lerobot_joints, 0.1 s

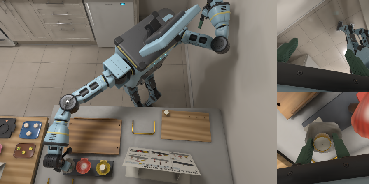R joints 98 102 -93 55 -82 82 -160, 175 -829 129, 0 0 -100, 93 38 0, 43. L joints 117 4 49 130 53 110 34, 130 477 375, -1 0 -100, 0 -100 0, 110. Torso joints 482. Base. Camera 591 -582 1378, -34 30 -89, 69 73 -2
{"right_j1.pos": 97.7, "right_j2.pos": 102.0, "right_j3.pos": -93.3, "right_j4.pos": 54.7, "right_j5.pos": -81.9, "right_j6.pos": 82.0, "right_j7.pos": -160.2, "right_grip.pos": 39, "left_j1.pos": 117.5, "left_j2.pos": 4.4, "left_j3.pos": 49.0, "left_j4.pos": 130.4, "left_j5.pos": 52.6, "left_j6.pos": 110.1, "left_j7.pos": 33.7, "left_grip.pos": 100, "t1.pos": 481.8, "forward.pos": 0.0, "left.pos": 0.0, "turn_left.pos": 0.0}

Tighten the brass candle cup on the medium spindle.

{"right_j1.pos": 97.8, "right_j2.pos": 102.0, "right_j3.pos": -93.4, "right_j4.pos": 54.7, "right_j5.pos": -82.1, "right_j6.pos": 82.1, "right_j7.pos": -162.4, "right_grip.pos": 39, "left_j1.pos": 117.2, "left_j2.pos": 4.3, "left_j3.pos": 49.2, "left_j4.pos": 130.5, "left_j5.pos": 52.8, "left_j6.pos": 110.0, "left_j7.pos": 33.8, "left_grip.pos": 100, "t1.pos": 482.0, "forward.pos": 0.0, "left.pos": 0.0, "turn_left.pos": 0.0}
